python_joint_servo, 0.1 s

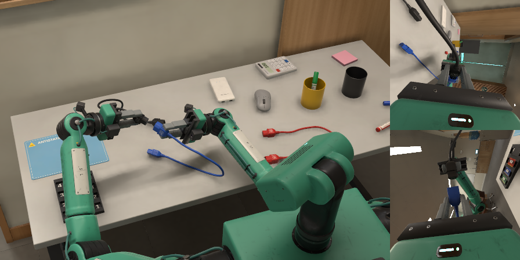R joints 48 -12 -14 56 -73 82 2, 674 144 205, -23 93 28, 12 31 -94, 27. L joints 50 30 -15 78 -79 81 -154, 727 221 234, 24 -93 -27, -12 -31 94, 27. Torso joints 561. Base. Camera -504 445 1349, 69 -23 -68, -31 -95 1
right.servo_j([0.834, -0.202, -0.240, 0.984, -1.267, 1.424, 0.032])
right.gripper.move(0.027)
left.servo_j([0.878, 0.519, -0.259, 1.358, -1.380, 1.408, -2.685])
left.gripper.move(0.027)
torso.move(0.561)
base.move(0.000, 0.000, 0.000)

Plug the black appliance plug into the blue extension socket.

right.servo_j([0.836, -0.202, -0.241, 0.982, -1.267, 1.423, 0.035])
right.gripper.move(0.018)
left.servo_j([0.878, 0.519, -0.259, 1.359, -1.380, 1.408, -2.687])
left.gripper.move(0.000)
